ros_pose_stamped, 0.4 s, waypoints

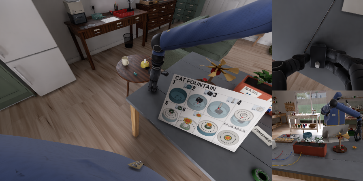R 685 226 815, 1 0 -100, -98 -20 -1, 34, tips 0 -29 177, 15 28 178, -15 28 178. Base. Camera 124 40 1426, 56 34 -75, 52 -86 0
pose: {position: {x: 0.6853, y: 0.2258, z: 0.8150}, orientation: {x: -0.774, y: 0.633, z: -0.006, w: 0.004}}
gripper: {position: 0.0345}
thumb: {thumb_x: 0.0000, thumb_y: -0.0289, thumb_z: 0.1767}
index: {index_x: 0.0152, index_y: 0.0281, index_z: 0.1782}
middle: {middle_x: -0.0152, middle_y: 0.0281, middle_z: 0.1782}
base: {forward: 0.0000, left: 0.0000, turn_left: 0.000}

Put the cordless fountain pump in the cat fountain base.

pose: {position: {x: 0.6854, y: 0.2258, z: 0.8151}, orientation: {x: -0.774, y: 0.633, z: -0.006, w: 0.004}}
gripper: {position: 0.0161}
thumb: {thumb_x: 0.0000, thumb_y: -0.0140, thumb_z: 0.1719}
index: {index_x: 0.0152, index_y: 0.0168, index_z: 0.1753}
middle: {middle_x: -0.0152, middle_y: 0.0168, middle_z: 0.1753}
